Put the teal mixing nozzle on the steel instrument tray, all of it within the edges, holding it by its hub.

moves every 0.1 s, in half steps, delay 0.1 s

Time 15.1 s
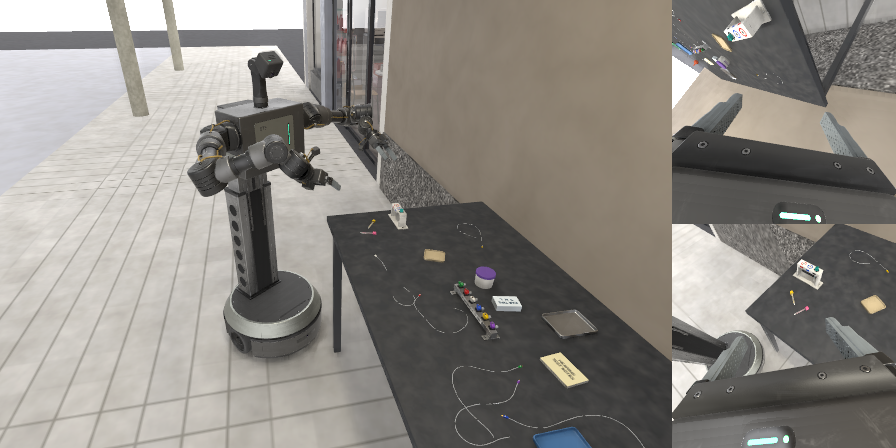C530 R490657590547564561585486449110e397629546 L567674709557559442549532581110e523649809

hold
L500502498499502498500
L504508493497506495500
L506516485496512491500
L509524473495518486500
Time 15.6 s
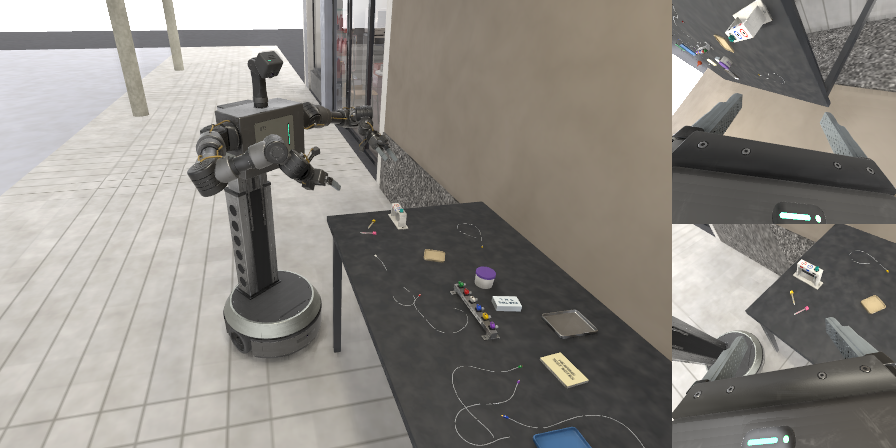C530 R490657590547564561585486449110e397629546 L568675709556557440551532580110e521651809

L508534457495522480500
L508540440495526476500
L504542423498526475500
L502540408500524475500
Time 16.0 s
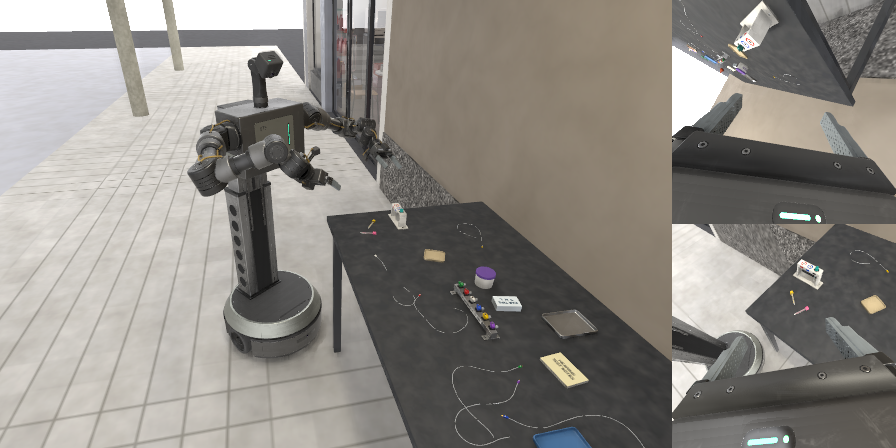C530 R490657590547564561585486449110e397629546 L569681701553549431566527570110e517665807

L496536396503518478500
L493530393506512483500
L490526390512508486500e543568391
L490524390513504489500
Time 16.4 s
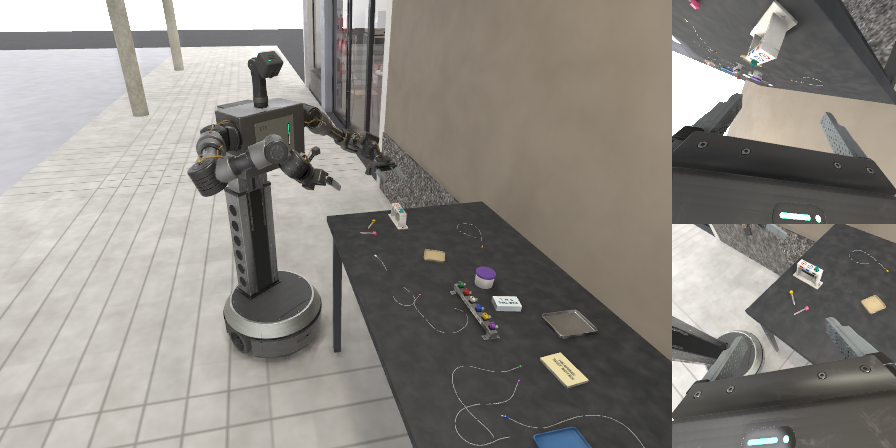C530 R490657590547564561585486449110e397629546 L569690678551543425578513561110e522681792

L492522391514500493500
L495524394514500495500
L499524401513498497500
L502528414511498498500
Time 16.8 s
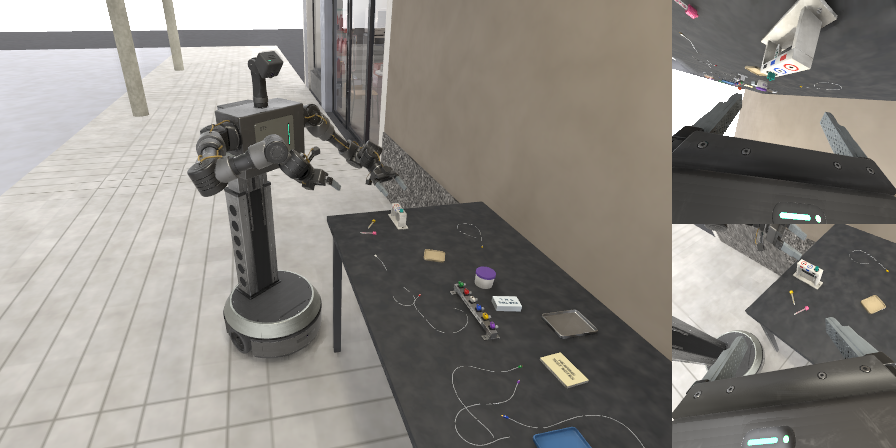C530 R490657590547564561585486449110e397629546 L568695656553547429579503561110e529692766

L507526438506498499500
L508522461
L507514481
hold
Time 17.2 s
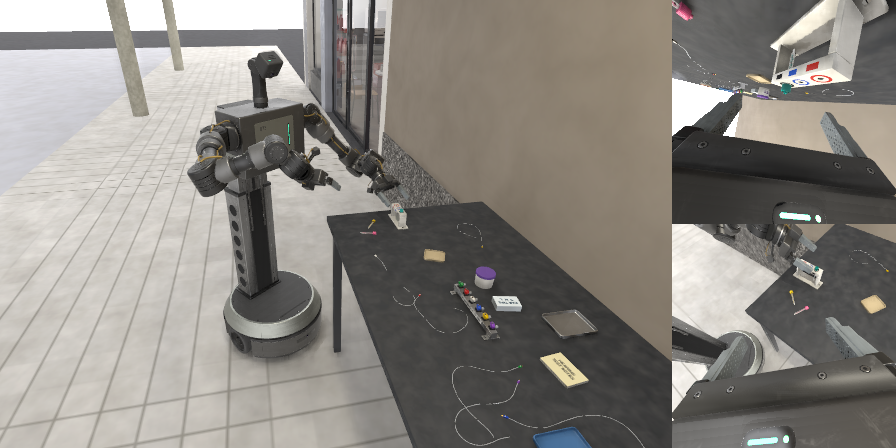C530 R490657590547564561585486449110e397629546 L569700644554550432578500562110e529698750

L500500500500500500500
hold
hold
L502500500500500500460
L505506497500500500460
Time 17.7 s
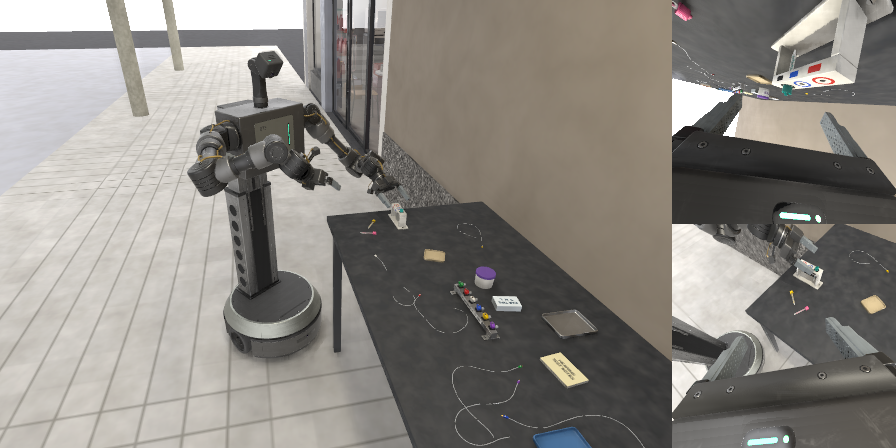C530 R490657590547564561585486449110e397629546 L570700643554550432578500562110e528698749

L508514492500500500460
L512522484500500500460
L515526481500500500460
L510522484500500500460
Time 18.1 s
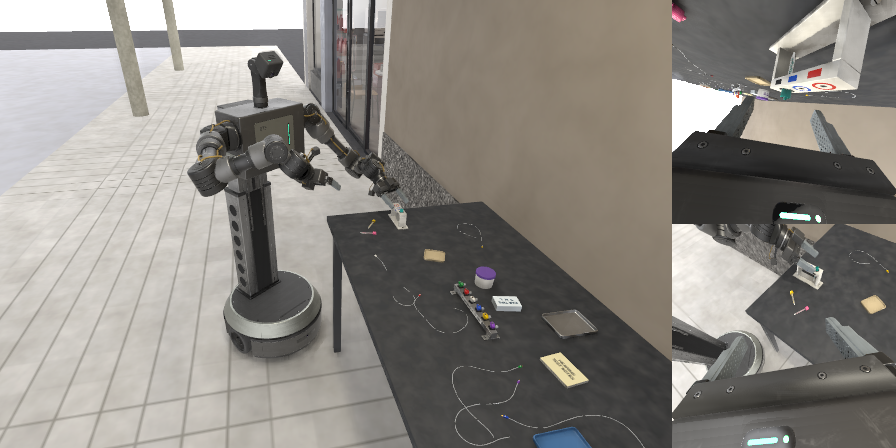C530 R490657590547564561585486449110e397629546 L571703642554550432578500562072e527699748

L506514491500500500472
L503504497
hold
L500500500
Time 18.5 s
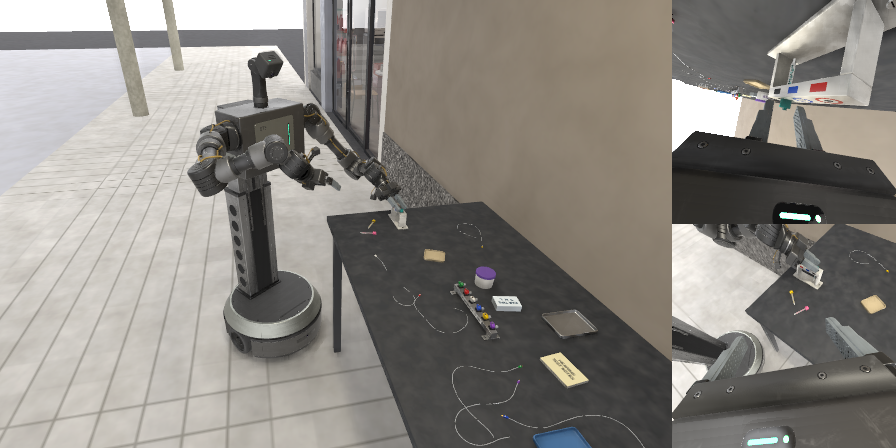C530 R490657590547564561585486449110e397629546 L573706639554550432578500562030e526700747

L500500500500500500482
hold
hold
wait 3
L500488500500500500494
